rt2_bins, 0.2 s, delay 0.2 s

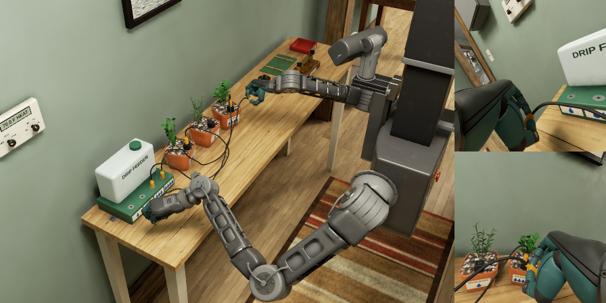R 664 -241 186, 41 25 -88, 82 -51 24, 2, tips 17 35 106, 18 57 108, 6 45 62, -10 44 55. L 660 397 84, 40 14 -91, -58 -72 -37, 3, tips 18 -34 107, 18 -58 108, 7 -46 62, -10 -44 55. Base. Camera -135 1182 1239, 42 -66 -63, -85 -53 -2

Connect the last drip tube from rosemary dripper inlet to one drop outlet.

0 143 137 132 148 118 117 255 128 128 128 128 128 128 128 128 128 128 128 128 140 130 129 111 112 144 255 128 128 128 128 128 128 128 128 128 128 128 128 128 128 128
